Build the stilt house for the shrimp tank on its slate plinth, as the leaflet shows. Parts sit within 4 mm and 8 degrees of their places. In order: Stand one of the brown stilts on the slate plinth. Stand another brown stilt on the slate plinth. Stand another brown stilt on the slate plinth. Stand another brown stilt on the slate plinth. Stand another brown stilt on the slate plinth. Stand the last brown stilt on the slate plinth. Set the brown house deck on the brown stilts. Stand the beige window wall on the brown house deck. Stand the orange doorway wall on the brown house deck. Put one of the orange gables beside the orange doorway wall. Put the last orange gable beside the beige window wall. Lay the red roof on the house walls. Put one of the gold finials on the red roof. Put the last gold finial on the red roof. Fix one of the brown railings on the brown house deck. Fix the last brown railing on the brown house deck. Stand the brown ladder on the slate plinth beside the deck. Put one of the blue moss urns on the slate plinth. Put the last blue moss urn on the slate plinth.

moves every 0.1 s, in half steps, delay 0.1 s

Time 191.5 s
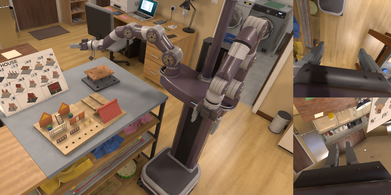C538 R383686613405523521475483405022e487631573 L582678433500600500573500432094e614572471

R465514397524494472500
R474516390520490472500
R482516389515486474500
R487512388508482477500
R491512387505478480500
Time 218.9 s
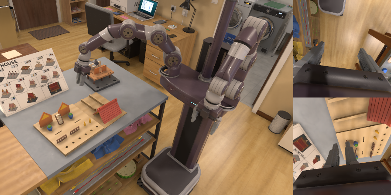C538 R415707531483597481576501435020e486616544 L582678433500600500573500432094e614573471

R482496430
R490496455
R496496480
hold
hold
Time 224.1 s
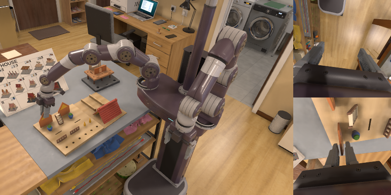C538 R377728481483596479577500436020e445634500 L547678397500600500573500431094e579573436

R502498501500500500480
hold
hold
hold
R504496500
R503490499
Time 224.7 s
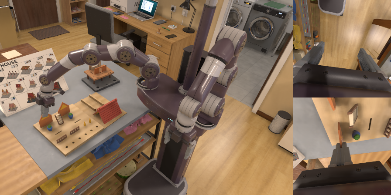C538 R377728481483596479577500436004e445634500 L547678397500600500573500431094e579573436

R503482499501500498500
R503474499
R503468499
R502464501
R503462504
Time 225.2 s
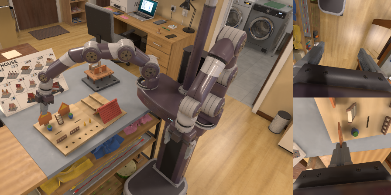C538 R377721481484597480577500436004e445630500 L547678397500600500573500431094e579573436

R505448513500502500500
R509436527500508500500
R513428546500520500500
R518428564501532498500
R526436576501538498500
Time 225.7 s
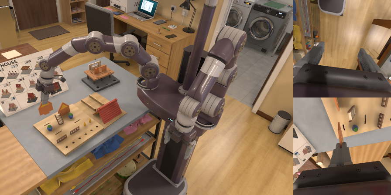C538 R378707489481596481570500428004e449619503 L547678397500600500573500431094e579573436

R530446585500538500500
R538460593500538500500
R544472598501536498500
R550480601503536499500
R550484604503534499500
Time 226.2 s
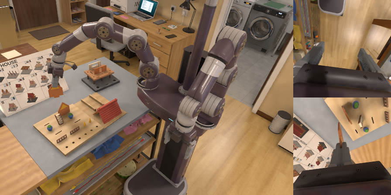C538 R388696513476596488541499409004e459605513 L547678397500600500573500431094e579573436

R551488602501534498500
R551490602501534498500
R552490604501534498500
R551490602501534498500
R551490602503534499500
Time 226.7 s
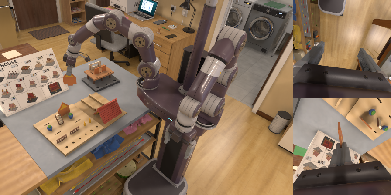C538 R401693541474597496511499401004e469598524 L547678398500600500573500431094e579573436

R550490604502534501500
R552490604500534500500
R550488604501534498500
R550490604503534499500
R551492602503534499500
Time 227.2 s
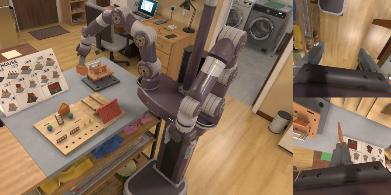C538 R415690572475597505477499403004e477596536 L547678398500600500573500431094e579573436

R551490602500534500500
R549490603500534500500
R550490604503536499500
R550490604503534499500
R550492604503534499500
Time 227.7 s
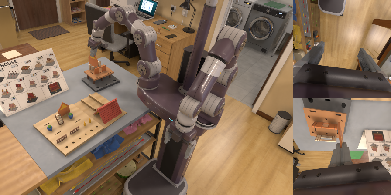C538 R429688599478597512448499415004e482598547 L547678398500600500573500431094e579573436

R550496601503536499500
R547506597502532501500
R542518589502526501500
R528528558
R513532524
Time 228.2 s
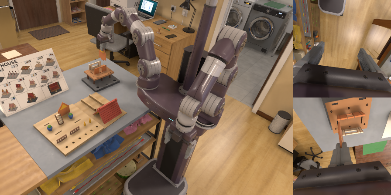C538 R440691622482597517429499430004e484604558 L547678398500600500573500431094e579573436

R503520504502502501500
hold
hold
hold
hold
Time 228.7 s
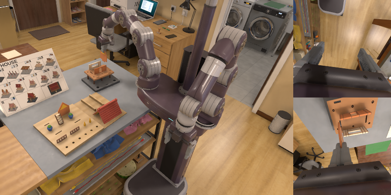C538 R440694623482597518428499431004e484607561 L547678398500600500573500431094e579573436

hold
hold
R500498496
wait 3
R504508497
R507520494502502501500
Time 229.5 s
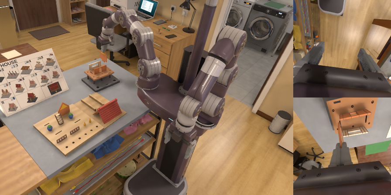C538 R440695623482597518428499431004e484608561 L547678398500600500573500431094e579573436

R505536494
R502544496
R501540498
R501528498
R501512498
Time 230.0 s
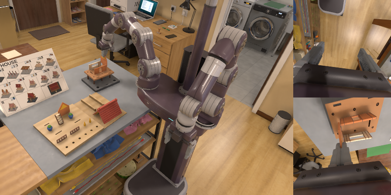C538 R441704623482596519427500431004e483612562 L547678398500600500573500431094e579573436

hold
hold
hold
R501504498
R501508498502498501500
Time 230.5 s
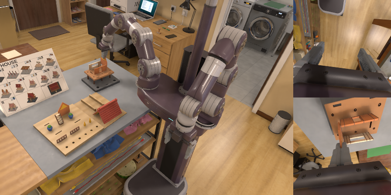C538 R441706623481596519427500431004e482613563 L547678398500600500573500431094e579573436

R501508498
R501506498
R502508496
R502508496
R501512498
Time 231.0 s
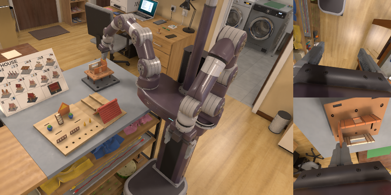C538 R441709623481596519428500431004e482614563 L547678398500600500573500431094e579573436

R501514498
R501508498
hold
hold
hold
hold
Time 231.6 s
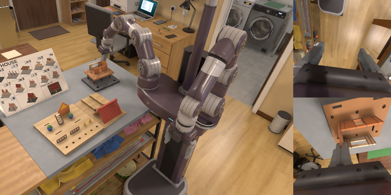C538 R441712623481596519428500431004e482616564 L547678398500600500573500431094e579573436

R501500498500500500516
hold
hold
hold
R501494498
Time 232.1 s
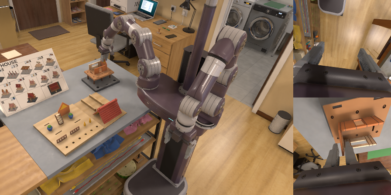C538 R441712623481596519428500431020e482616564 L547678398500600500573500431094e579573436

R501482498
R501468498
R501452498
R499440493
R490448469500492500500
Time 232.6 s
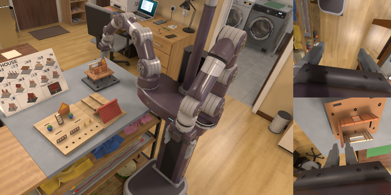C538 R440703622481596520428500431020e483610561 L547678398500600500573500431094e579573436

R480462444500480500500
R472480425500470500500
R468496414498466499500
R465506410498462499500
R466510409500460500500
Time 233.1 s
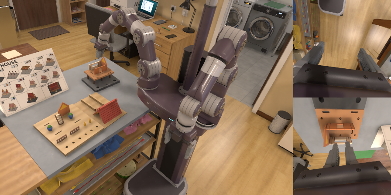C538 R433698603477596514449500414020e482602551 L547678398500600500573500431094e579573436

R467512407500462500500
R468512405497462501500
R466512404497460501500
R465512406500460500500
R465512406500462500500
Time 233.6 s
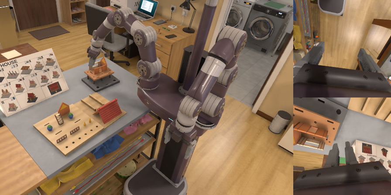C538 R423702578474596505483501401020e478600541 L547678398500600500573500431094e579573436

R468512405498462499500
R468512405497460501500
R468512405499460502500
R468512405499462502500
R468512405498462499500
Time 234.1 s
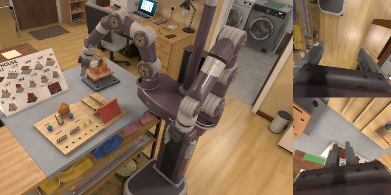C538 R413705553473596496519501402020e472601532 L547678398500600500573500431094e579573436

R467514407498462499500e479518466 Le500498500
R469514408499460502500
R469512408499460502500
R469512408500462500500
R469512408499462502500
